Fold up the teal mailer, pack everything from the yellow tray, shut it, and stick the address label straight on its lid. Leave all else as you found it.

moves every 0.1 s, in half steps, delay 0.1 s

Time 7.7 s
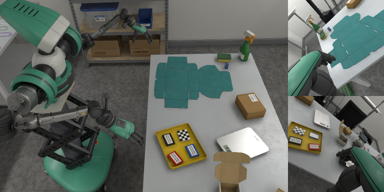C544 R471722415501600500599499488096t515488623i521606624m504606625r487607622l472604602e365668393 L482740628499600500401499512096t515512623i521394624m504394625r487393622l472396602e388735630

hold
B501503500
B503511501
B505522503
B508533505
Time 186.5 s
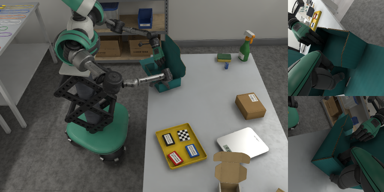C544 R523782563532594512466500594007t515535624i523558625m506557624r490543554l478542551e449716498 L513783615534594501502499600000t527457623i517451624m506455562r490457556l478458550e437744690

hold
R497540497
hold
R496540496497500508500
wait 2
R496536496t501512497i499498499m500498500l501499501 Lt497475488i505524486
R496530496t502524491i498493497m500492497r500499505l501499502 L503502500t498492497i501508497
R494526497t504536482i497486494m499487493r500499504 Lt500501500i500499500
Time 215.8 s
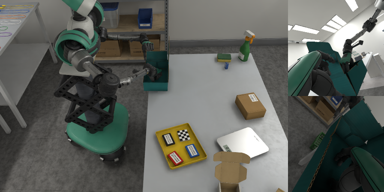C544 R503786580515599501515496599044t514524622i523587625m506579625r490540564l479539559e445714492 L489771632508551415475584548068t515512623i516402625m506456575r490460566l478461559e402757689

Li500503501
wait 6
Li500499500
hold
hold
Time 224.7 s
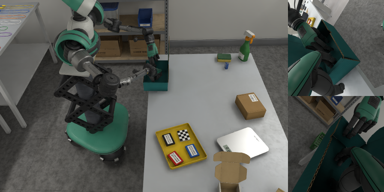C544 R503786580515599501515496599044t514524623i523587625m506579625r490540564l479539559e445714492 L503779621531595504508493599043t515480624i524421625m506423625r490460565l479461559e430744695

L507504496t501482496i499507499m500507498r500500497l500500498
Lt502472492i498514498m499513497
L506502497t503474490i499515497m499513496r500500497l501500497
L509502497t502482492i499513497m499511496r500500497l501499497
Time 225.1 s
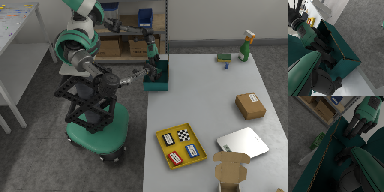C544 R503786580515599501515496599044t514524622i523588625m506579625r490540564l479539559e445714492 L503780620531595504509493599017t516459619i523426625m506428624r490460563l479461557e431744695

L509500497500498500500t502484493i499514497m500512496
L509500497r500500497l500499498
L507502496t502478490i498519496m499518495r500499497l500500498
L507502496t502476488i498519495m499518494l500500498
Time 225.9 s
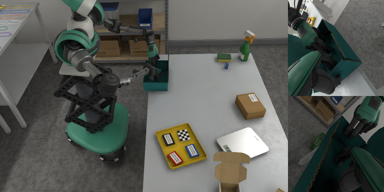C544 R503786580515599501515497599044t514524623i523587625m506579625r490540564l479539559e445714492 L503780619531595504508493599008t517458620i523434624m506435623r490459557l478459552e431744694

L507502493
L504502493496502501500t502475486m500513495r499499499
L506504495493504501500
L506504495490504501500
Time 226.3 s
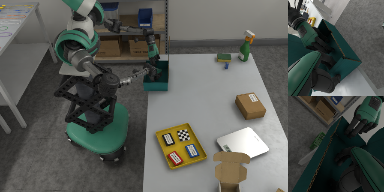C544 R503786580515599501515497599045t513523623i523586625m506579625r490540564l479539559e445714492 L504780619531595502509495599004t517456620i523437624m507437623r490458556l478458551e432744694

L506504495490504501500
hold
hold
hold
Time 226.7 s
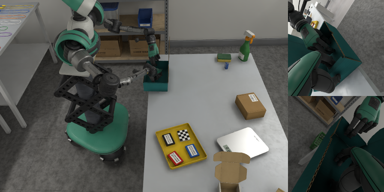C544 R503786579515599501515497599045t514522623i523585625m506579625r490540564l479539559e445714492 L504780619531595497511500599003t517455620i523437624m507437624r490458556l478458551e431745694

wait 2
L504508496t500482491i499509497m499510496r500499500
L504512496t499489496i500504499m499506498
L504518496t499494498i500502500m499504499
L504524496t498497499i501500500m499502499
L504526496t499498499i500499500m500501500
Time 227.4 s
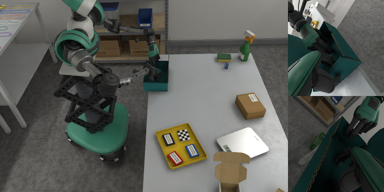C544 R503786579515599501515497599045t513522623i522585625m506579625r490540564l479539559e445714492 L504781619531595497511500599005t516457620i523436625m506437624r490457556l478458551e430745694

L504524496t500499500i500498500m500500501
L503522497i500500501m500501500
L501526499t501497500i500502500m500500501
L501532499
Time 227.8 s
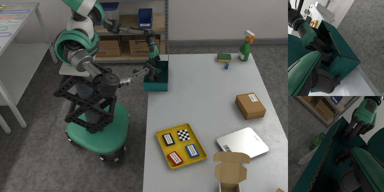C544 R503786579515599501515497599045t513522623i522585625m506579625r490540564l479539559e445714492 L504783619532595496511500599008t515459621i524435625m506437624r490457555l478458551e430745694

L501534499t501499500m500502499
L501536501t501499500m500502499
L501538501
L501538501
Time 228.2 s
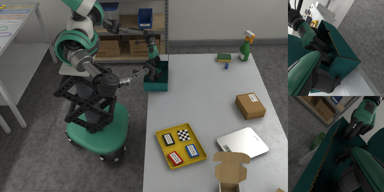C544 R503786579516599501515497599045t513522623i522586625m506579625r490540564l479539559e445714492 L505783618533594496511501599008t515461622i523437625m506438624r490457554l478458551e430746694

L500540503r500500503
L500542503
R506504500500500500500 L507504499500500500500
Ll501501501
Ri501499500r500500501
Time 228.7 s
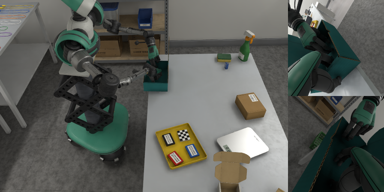C544 R503786580516599501515496599047t514520624i523584625m506579625r490540564l479539559e445714492 L505783618535594496511501599008t516461623i523437625m506438624r490457556l478458551e429746694

hold
L500506500500500503500r500501501
Rt500495500i500496500m500501500r500500501l500500501
R499520493498500504500t500494500 L496502501501500504500
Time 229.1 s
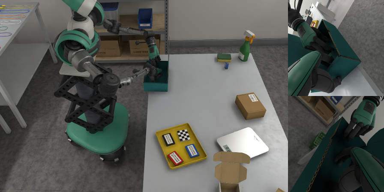C544 R503786580516599501515497599048t515518624i524584625m506579625r490540565l479539559e445714492 L506783618534594495511501599008t516461623i523437625m506438624r490457556l478459552e429746694

R495538489497498506500t500493500i500497500 L491494503503500509500
R492546486497498506500t500493501 L491496503503500509500
Rt500492501 L496504501501500507500t500499500m500502500
Rt500491502i501497501 L500510500
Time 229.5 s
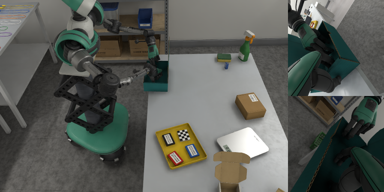C544 R503786579515599501515497599048t514518623i523582625m506580625r490540566l478539560e445715493 L504782619531595497511500599008t516460622i523436625m506437624r490458557l478459552e430745694

Rt501489502 L504510499
Rt501488502i502496501 L506506500500500500500i500502500
Rt501487502
R495544486t501486502i502496501 L506506500m500502499
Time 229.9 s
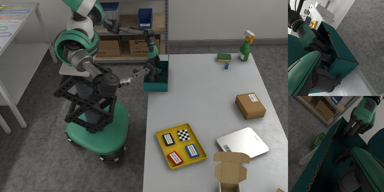C544 R503786580515599501515497599048t514518624i523582625m506580625r490540566l478539560e445715493 L503783619530595496511500599008t516460623i524437625m506437625r490458557l478459552e430745694

R495540486 Li500501500m500501500
R495534486t502485501i502495500 Lt500501500i500499500m500499500
R495530486t502483501 Li500498500
Rt502482500 Lt500499500i500500499m500501500
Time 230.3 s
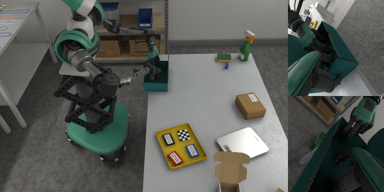C544 R503786580514599500515498599047t514518625i523581626m506580625r490540566l478539560e445714493 L503783619530595496511500599009t516460623i524437625m506437625r490458557l478459552e430745694

Rt502481500 L507486499501498507500t500501500i500499500m500499500
Rt502480499 L510454493502496514500
Rt503482499 L512424489502488523500t500508501i500493501m500494500r500500501l500500501
L507412488501476527500t500517501i500488500m500488500r500501504l500501504
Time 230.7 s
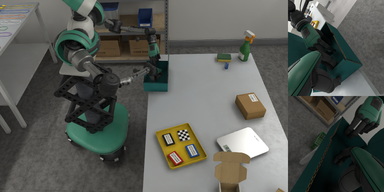C544 R503786579514599500515498599056t514510625i524580625m506580625r490540566l478539560e445714493 L504777618524597498509500600011t516462623i524435625m506436625r490458557l478459552e433744693

Rt503491499 L505408490499460531500t500524501i500483500m500484500l500501503
Rt503494500 L500406492498448532500t500524501i500481500m500482500
Rt503498500 L499428496498454527500t499518500r500502504l501501503
Rt502501500i500495500 L500466497i500494500
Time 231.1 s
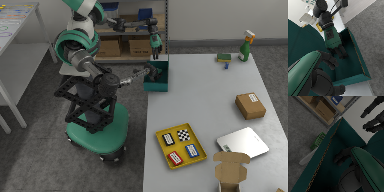C544 R503786579514599501515497599063t515502624i524581625m506580625r490540566l478539560e445715492 L503758616503600500481500598056t515487624i524415625m506417625r490459561l478460555e441740690

Rt502504501 Lt500504500i500501500l501501503
Rt502506501 Li500501500r500500502
Rt502508501 Li500501500l500500502
Rt502510500i499493500
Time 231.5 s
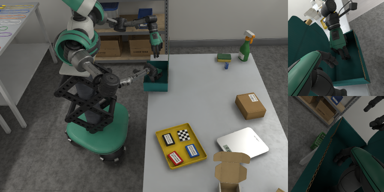C544 R503786579514599501515497599063t515503624i524582625m506580625r490540566l478539560e444715492 L503756616500600500475500597065t515493624i524413625m506413625r490460565l479461559e442739690

Rt502511500 L504502499r500499501
Rt502513500 L506502497
Rt502515500i500491500
Rt502516499
Rt502518499i500489499
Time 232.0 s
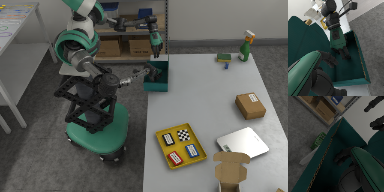C544 R503786578514599501515497599062t515504624i524583625m506580625r490540566l478539560e444715492 L503756616500600500475500597065t515493624i524413625m506413625r490460566l478461560e442739690

Rt502517499
Rt502515499i500488499 L504502499
Lt500503500i500497500m500499500r500501502
Rt502511500 Lt500509501i499491501m499493501r500502515l501502506
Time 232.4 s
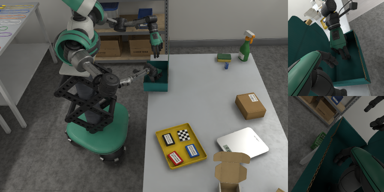C544 R503786578514599500515498599051t515514624i524580625m506580625r490540566l478539560e444715492 L503756616500600500475500597065t515493624i524413625m506413625r490460566l478461560e442739690

Rt502509500 Lt500515500i498485500m498487501r498490540l501498528
Rt502507500 Lt500515498i498485498m498484500r497455553l497473546
Rt502503500i499493500 Lt500510498i498491498m498487499r496440540l492444539
Rt501501501 Lr499446516l492443517
